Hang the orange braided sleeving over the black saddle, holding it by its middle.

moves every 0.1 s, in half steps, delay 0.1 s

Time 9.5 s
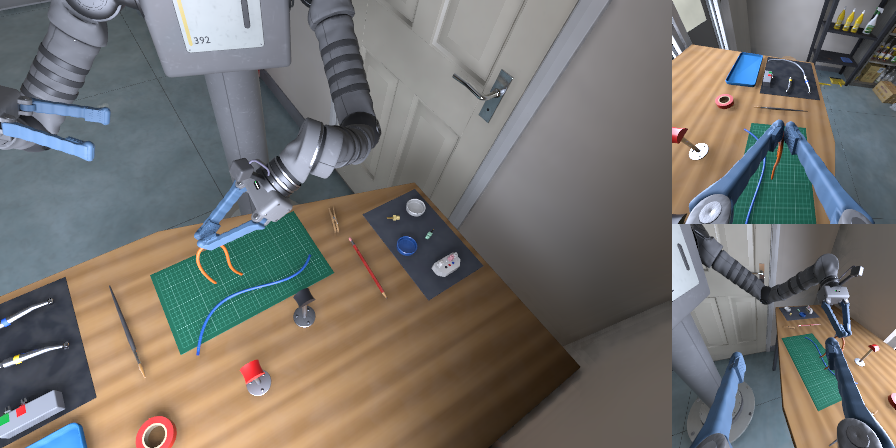C557 R403623372592538511523471407124e329664413 L450642328425554461454500589001e526655416

hold
hold
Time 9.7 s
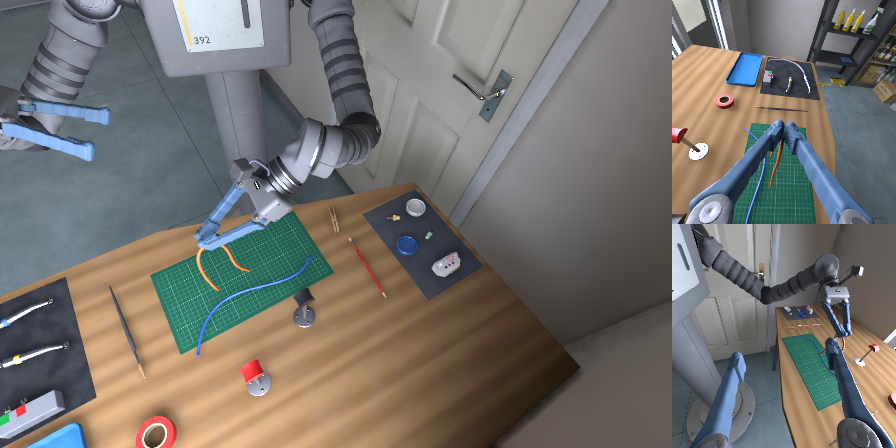C557 R403623372592538511523471407124e329664413 L450642328425554461454500589001e526655416

hold
hold
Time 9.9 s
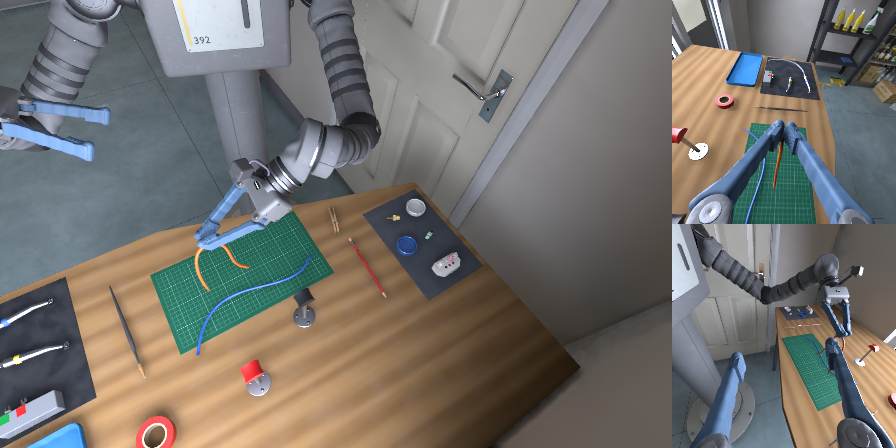C557 R403623372592538511523471407124e329664413 L450642328425554461454500589001e526655416

hold
hold
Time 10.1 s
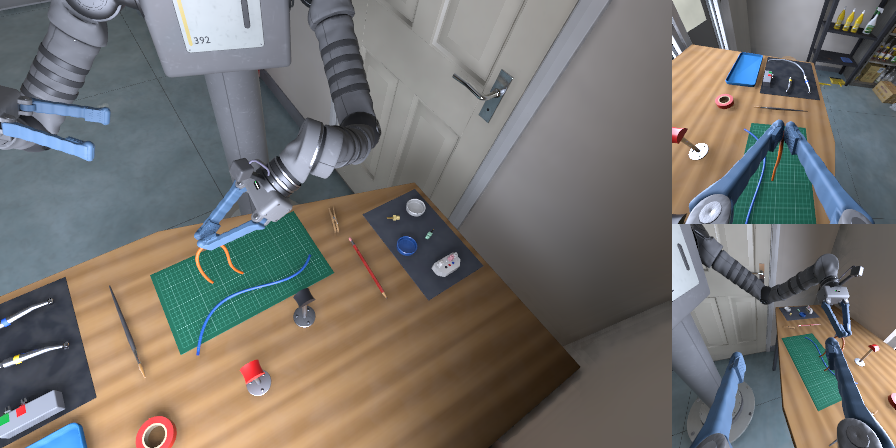C557 R403623372592538511523471407124e329664413 L450642328425554461454500589001e526655416

hold
hold
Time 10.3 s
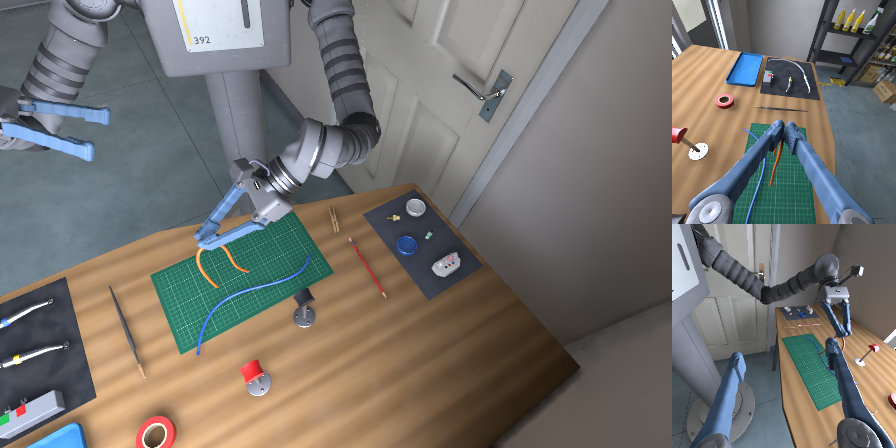C557 R403623372592538511523471407124e329664413 L450642328425554461454500589001e526655416

hold
hold
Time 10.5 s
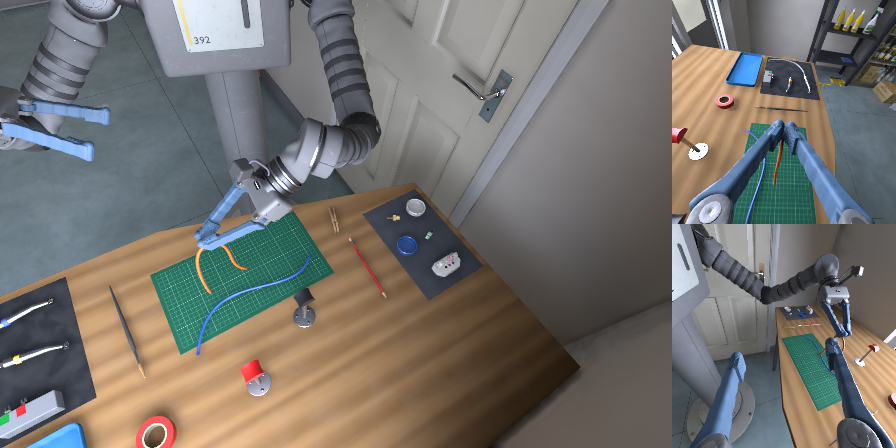C557 R403623372592538511523471407124e329664413 L450642328425554461454500589001e526655416

hold
hold
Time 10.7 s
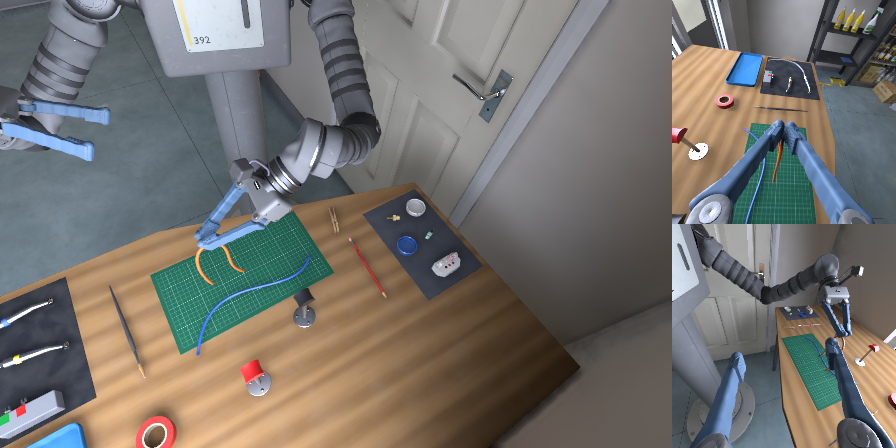C557 R403623372592538511523471407124e329664413 L450642328425554461454500589001e526655416

hold
hold
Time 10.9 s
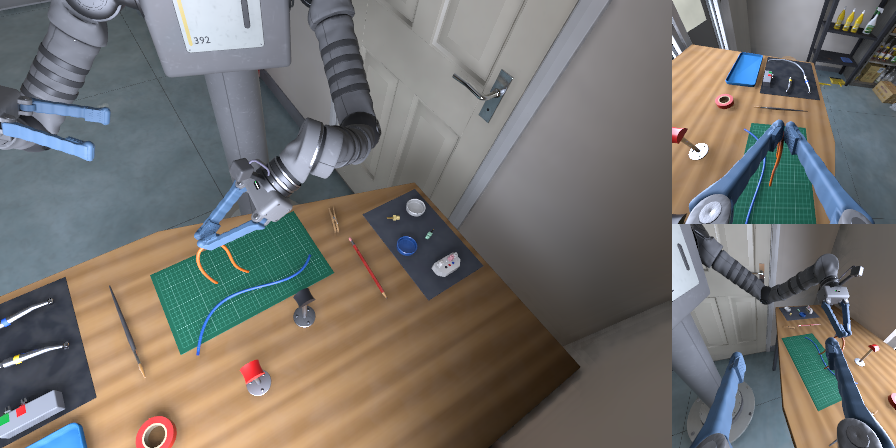C557 R403623372592538511523471407124e329664413 L450642328425554461454500589001e526655416

hold
hold
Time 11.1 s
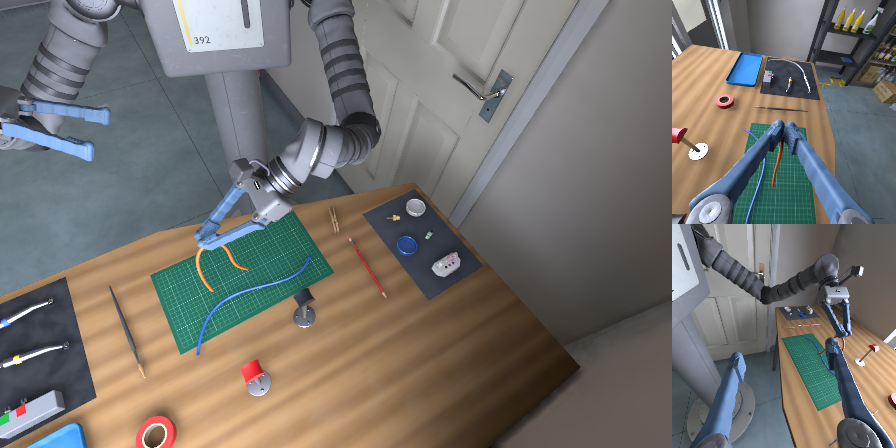C557 R403623372592538511523471407124e329664413 L450642328425554461454500589001e526655416

hold
hold
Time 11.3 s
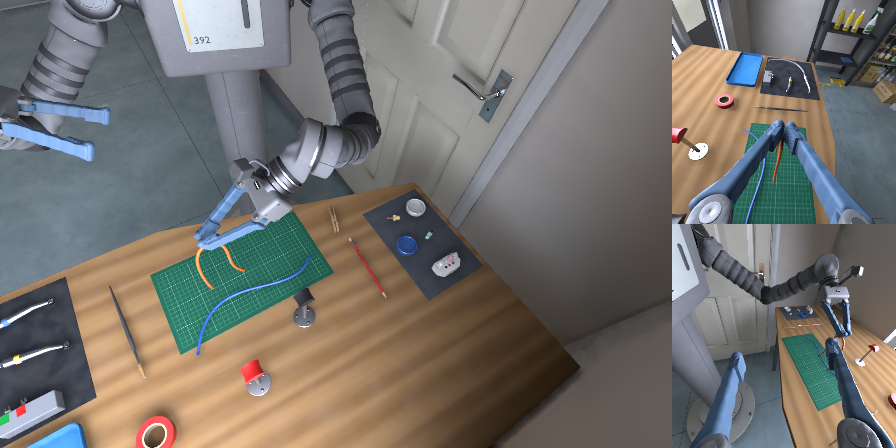C557 R403623372592538511523471407124e329664413 L450642328425554461454500589001e526655416

hold
hold
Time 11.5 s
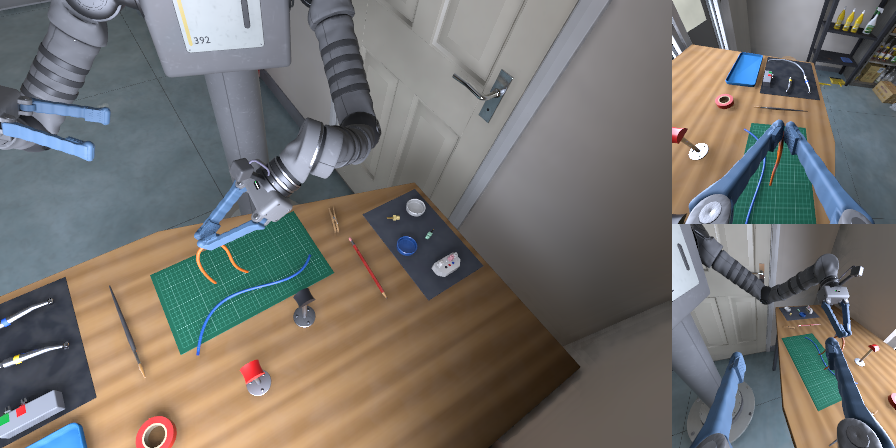C557 R403623372592538511523471407124e329664413 L450642328425554461454500589001e526655416

hold
hold
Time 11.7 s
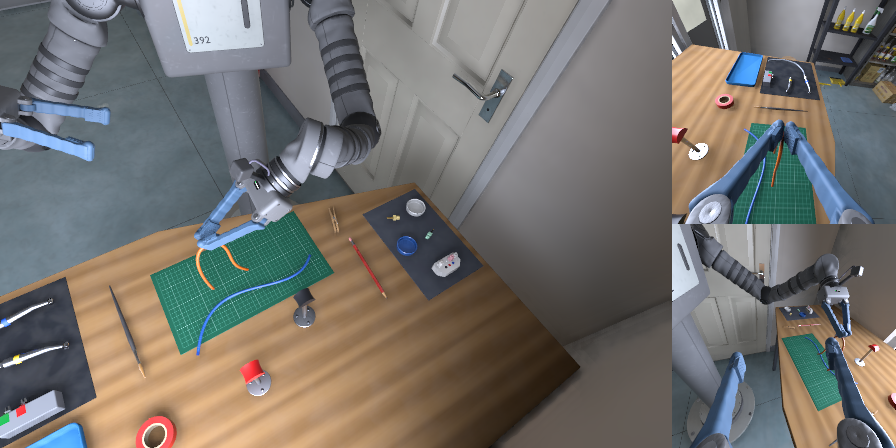C557 R403623372592538511523471407124e329664413 L450642328425554461454500589001e526655416

hold
hold
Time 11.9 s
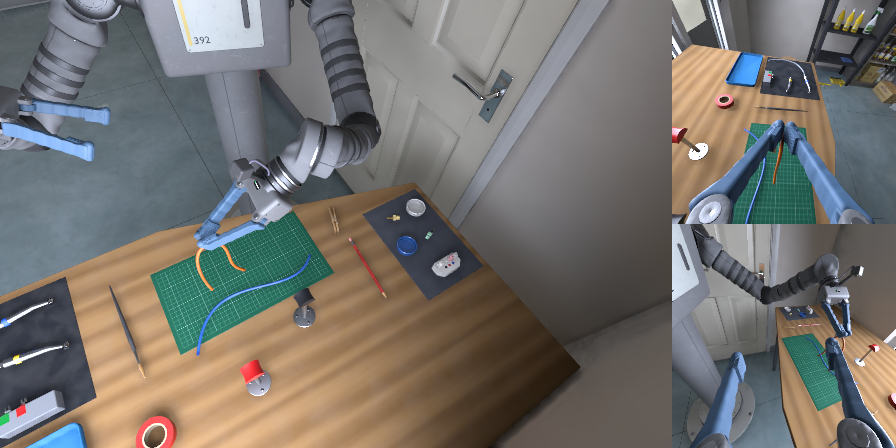C557 R403623372592538511523471407124e329664413 L450642328425554461454500589001e526655416

hold
L514502491500498500500
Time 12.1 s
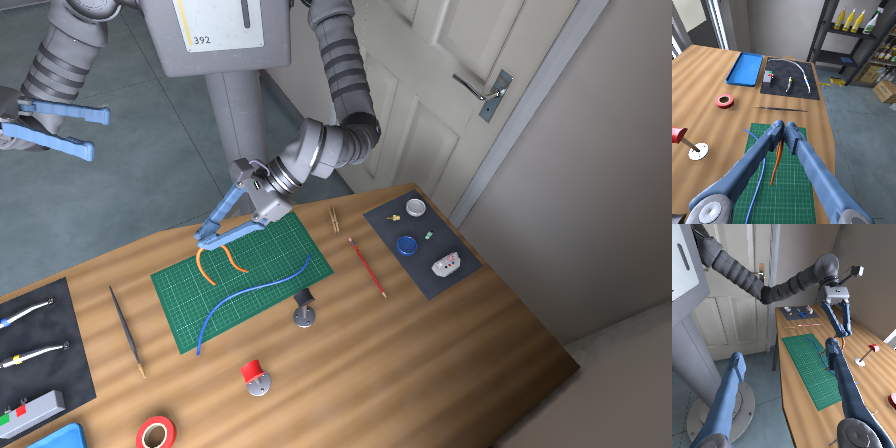C557 R403623372592538511523471407124e329664413 L450642328425554461454500589001e526655416

L529504485500496500500
L547508475
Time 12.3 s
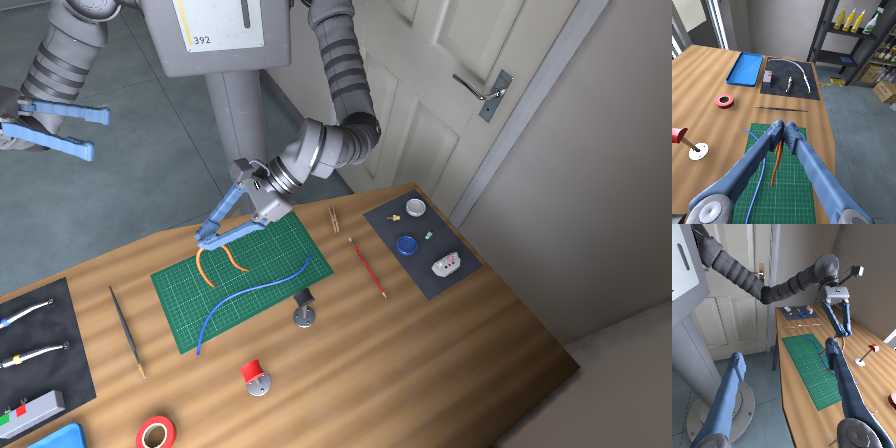C557 R403623372592538511523471407124e329664413 L451642327426554461453500589001e526655416

L556508472501496502500
L567510467499494503500e518496505
